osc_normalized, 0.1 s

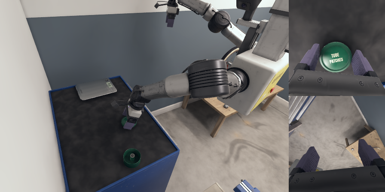R 605 61 342, 0 1 -100, 76 -65 0, 94. L 275 632 28, 19 32 -93, 86 -51 0, 77. Base. Camera -178 952 631, 57 -53 -62, -63 -77 7

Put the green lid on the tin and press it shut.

[0.000, 0.000, 0.000, 0.000, 0.000, 0.000, -1.00, -0.026, 0.015, 0.091, 0.012, -0.007, 0.036, -0.43, 0.000, 0.000, 0.000]
